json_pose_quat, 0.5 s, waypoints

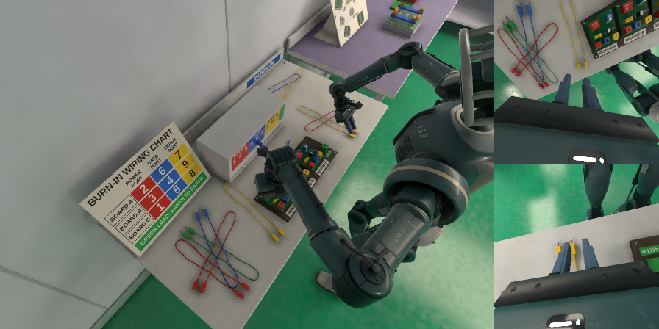R 331 -250 65, -61 0 -80, 0 100 0, 22. L 382 375 290, 7 -5 -100, -64 -77 -1, 22. Base. Camera 202 755 1055, 33 -46 -82, -80 -60 1
{"right": {"position": [0.331, -0.250, 0.065], "rotation": [0.320, -0.002, -0.948, 0.000], "gripper": 0.022}, "left": {"position": [0.382, 0.375, 0.290], "rotation": [0.011, 0.940, -0.337, 0.040], "gripper": 0.022}, "base": [0.000, 0.000, 0.000]}

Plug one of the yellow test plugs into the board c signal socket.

{"right": {"position": [0.331, -0.265, 0.037]}}
